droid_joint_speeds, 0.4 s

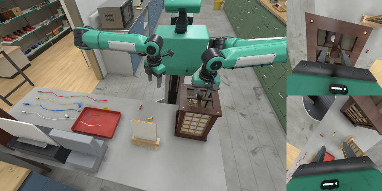R joints 123 37 -95 122 -60 89 -56, 411 -111 333, 0 0 -100, 65 76 0, 60. L joints 121 39 -100 121 -65 86 -101, 445 127 298, 1 0 -100, 0 -100 0, 44. Torso joints 617. Base. Camera 949 -17 819, -65 -20 -73, -21 97 -8

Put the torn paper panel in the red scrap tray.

[0.00, 0.00, 0.00, 0.00, 0.00, 0.00, 0.00, 0.45, -0.01, 0.00, 0.00, 0.00, -0.01, 0.00, 0.00, 0.96, 0.000, 0.000, 0.000, 0.000]
